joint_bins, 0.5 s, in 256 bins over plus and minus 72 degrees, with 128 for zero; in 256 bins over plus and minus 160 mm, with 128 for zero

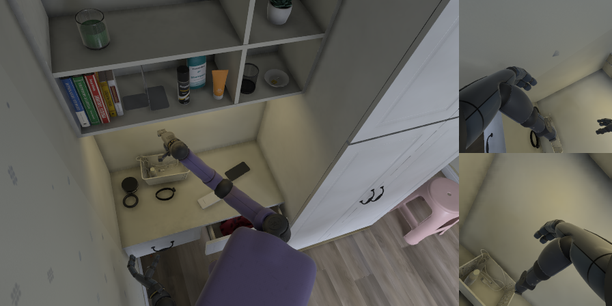R joints 72 21 -15 76 -6 -95 32, 665 -400 447, 26 -18 -95, 75 -58 32, 83, tips 17 -11 104, 26 92 107, 7 92 107. L joints 23 14 -25 139 11 -68 115, 461 70 399, 44 -90 -3, -87 -43 22, 83, tips 17 11 104, 26 -92 107, 7 -92 107. Torso joints 412. Camera 118 291 1688, 18 -53 -83, -89 -44 9

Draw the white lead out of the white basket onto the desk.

131 128 127 125 119 115 136 255 128 128 128 128 128 128 128 128 128 128 128 128 128 128 128 128 255 128 128 128 128 128 128 128 128 128 128
